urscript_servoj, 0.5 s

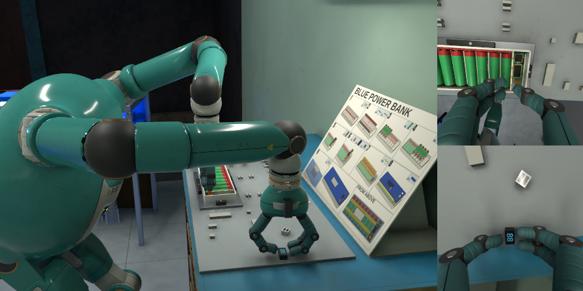R joints 113 77 -85 84 101 -83 26, 578 -336 16, 0 0 -100, 100 9 0, 21, tips 0 -19 129, 12 18 131, -12 18 131. L joints 139 29 -91 94 -68 76 12, 412 -100 60, 1 -1 -100, 20 -98 1, 11, tips 0 14 144, 12 -14 147, -12 -14 147. Torso joints 374. Base. Camera 512 -1047 481, -7 94 -32, 100 7 -2
servoj([1.9701, 1.3470, -1.4894, 1.4675, 1.7685, -1.4544, 0.4508]) # right
rq_move(214) # right
set_thumb([0.000, -0.019, 0.129]) # right
set_index([0.012, 0.018, 0.131]) # right
set_middle([-0.012, 0.018, 0.131]) # right
servoj([2.4259, 0.5017, -1.5840, 1.6414, -1.1879, 1.3309, 0.2148]) # left
rq_move(233) # left
set_thumb([0.000, 0.014, 0.144]) # left
set_index([0.012, -0.014, 0.147]) # left
set_middle([-0.012, -0.014, 0.147]) # left
set_torso([0.374])
set_base([0.000, 0.000, 0.0000])

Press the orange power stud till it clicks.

servoj([1.9711, 1.3452, -1.4889, 1.4639, 1.7691, -1.4556, 0.4486]) # right
servoj([2.4167, 0.4974, -1.5900, 1.6439, -1.1976, 1.3211, 0.2190]) # left
rq_move(223) # left
set_thumb([0.000, 0.019, 0.147]) # left
set_middle([-0.012, -0.015, 0.147]) # left
